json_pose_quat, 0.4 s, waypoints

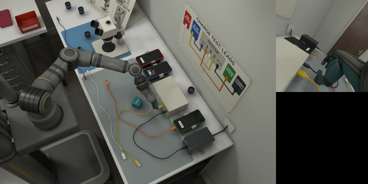R 561 -125 95, 21 -29 -93, -12 -96 27, 10, tips 14 23 90, 15 56 91, 5 36 61. Base. Camera 215 -637 1300, 22 45 -87, 90 -43 0
{"arm": {"position": [0.561, -0.125, 0.095], "rotation": [0.142, 0.982, -0.044, 0.116], "gripper": 0.010, "thumb": [0.014, 0.023, 0.090], "index": [0.015, 0.056, 0.091], "middle": [0.005, 0.036, 0.061]}, "base": [0.000, 0.000, 0.000]}

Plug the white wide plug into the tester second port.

{"arm": {"position": [0.539, -0.147, 0.104], "rotation": [0.133, 0.964, -0.208, 0.095], "gripper": 0.011, "index": [0.014, 0.056, 0.092], "middle": [0.005, 0.036, 0.062]}}
